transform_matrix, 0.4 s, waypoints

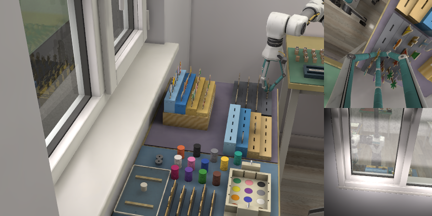R 508 -204 45, 0 0 -100, 100 10 0, 4, tips 0 -9 200, 7 5 200, -7 4 200. Base. Camera 453 1395 937, 26 -80 -54, -95 -31 0
matrix: -0.099 0.995 -0.004 0.508 0.995 0.099 -0.002 -0.204 -0.001 -0.004 -1.000 0.045; gripper: 0.004; thumb: 0.000 -0.009 0.200; index: 0.007 0.005 0.200; middle: -0.007 0.004 0.200
base: 0.000 0.000 0.000

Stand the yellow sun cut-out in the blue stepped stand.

matrix: -0.099 0.995 -0.003 0.515 0.995 0.099 -0.001 -0.191 -0.001 -0.004 -1.000 0.085; gripper: 0.000; thumb: 0.000 0.001 0.196; index: -0.004 -0.003 0.195; middle: 0.006 -0.004 0.195
